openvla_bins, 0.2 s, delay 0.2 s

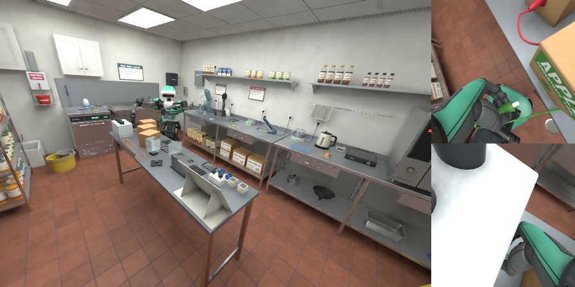R -1179 -207 2194, 10 99 -1, -67 8 74, 21, tips 11 27 124, 17 62 125, 5 63 126, -10 43 57, -22 42 51. L -836 -307 2419, -57 57 59, -58 -79 20, 16, tips 15 -29 124, 24 -59 125, 6 -60 125, -11 -43 56, -22 -42 51. Base. Camera 1679, 9 -92 -38

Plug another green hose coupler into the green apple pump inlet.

133 129 133 130 137 128 58 130 129 128 131 129 128 128 128 128 128 127 130 128 128 129 128 128 128 128 128 128 2 128 128 128 128 128 128 128 128 128 128 128 128 128 128 128 128 128 128
